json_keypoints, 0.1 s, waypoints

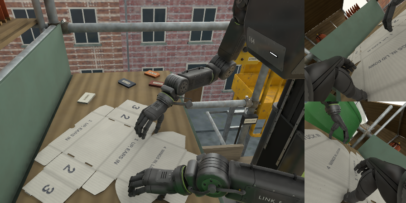R 440 -15 43, 26 21 -94, 71 61 34, 63, tips 11 1 104, 18 77 105, 3 77 106, -11 78 102, -23 78 90. L 467 210 43, 31 -12 -94, -89 33 -33, 63, tips 12 -2 105, 18 -77 105, 3 -77 105, -10 -78 102, -24 -79 90. Base. Camera 497 554 559, -9 -83 -56, -99 10 1
{"right": {"points": [408.1, -40.0, 155.8, 409.9, -40.3, 28.8, 469.2, 10.8, 56.8], "thumb": [11.1, 1.3, 103.9], "index": [18.0, 76.9, 105.4], "middle": [3.3, 77.3, 105.6], "ring": [-10.9, 77.6, 101.9], "little": [-23.1, 78.4, 90.5]}, "left": {"points": [429.8, 223.9, 156.2, 430.2, 223.5, 29.2, 503.5, 196.4, 56.6], "thumb": [11.8, -1.8, 104.8], "index": [17.6, -77.1, 105.2], "middle": [3.4, -77.4, 105.3], "ring": [-10.4, -77.5, 102.1], "little": [-23.6, -78.8, 90.3]}, "base": [0.0, 0.0, 0.000]}

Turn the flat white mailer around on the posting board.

{"right": {"points": [377.5, 2.2, 155.3, 379.9, 4.0, 28.7, 435.8, 55.1, 56.2], "thumb": [18.9, 3.8, 104.9], "index": [18.0, 77.0, 105.4], "middle": [3.3, 77.5, 105.6], "ring": [-10.9, 77.7, 101.9], "little": [-23.1, 79.0, 90.6]}, "left": {"points": [482.5, 242.9, 154.4, 486.3, 241.5, 28.4, 555.3, 218.6, 54.4], "thumb": [13.8, -6.9, 105.4], "index": [17.6, -76.8, 105.6], "middle": [3.4, -78.0, 105.3], "ring": [-10.5, -77.8, 102.2], "little": [-23.6, -78.3, 90.1]}, "base": [-0.4, -0.2, 0.000]}
